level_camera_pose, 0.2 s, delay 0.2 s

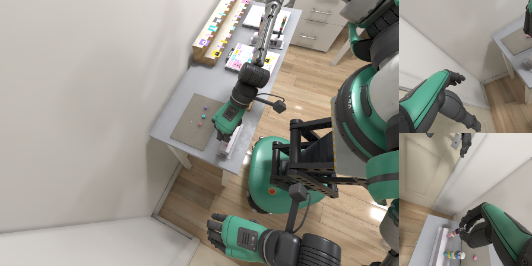R 44 577 235, 0 100 0, -69 0 -72, 3, tips 14 38 124, 24 57 125, 6 54 125, -10 41 57, -22 42 51. L 42 521 -38, 0 100 0, 98 0 -22, 96, tips 15 12 123, 21 -106 124, 4 -106 125, -13 -107 122, -28 -104 102. Base. Camera 1537, -9 92 39, 100 10 0
R511644309500600500431500428003t500500500i500500500m500500500r500500500l500500500 L511630241500600500598500478096t500500500i500500500m500500500r500500500l500500500 B500500500

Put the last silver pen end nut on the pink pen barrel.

R511644309500600499400500499000t502508497i498494498m500497498r500502499
